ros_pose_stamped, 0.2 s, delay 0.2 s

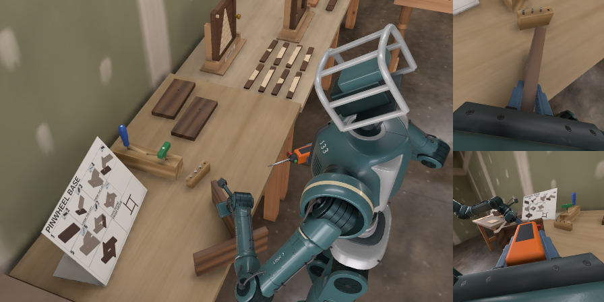R 212 -235 976, 72 69 -1, 69 -72 0, 42. L 418 33 890, 40 -41 -82, -71 -70 1, 22. Base. Camera 22 1015 2240, 26 -65 -71, -93 -36 -2
right_pose: {position: {x: 0.2117, y: -0.2348, z: 0.9765}, orientation: {x: -0.659, y: -0.264, z: -0.654, w: 0.262}}
right_gripper: {position: 0.0417}
left_pose: {position: {x: 0.4183, y: 0.0334, z: 0.8902}, orientation: {x: 0.880, y: -0.367, z: 0.276, w: 0.120}}
left_gripper: {position: 0.0217}
base: {forward: 0.0000, left: 0.0000, turn_left: 0.000}

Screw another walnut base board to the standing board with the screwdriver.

right_pose: {position: {x: 0.2116, y: -0.2347, z: 0.9771}, orientation: {x: -0.658, y: -0.264, z: -0.655, w: 0.261}}
right_gripper: {position: 0.0317}
left_pose: {position: {x: 0.4175, y: 0.0340, z: 0.8900}, orientation: {x: 0.878, y: -0.370, z: 0.277, w: 0.125}}
left_gripper: {position: 0.0317}
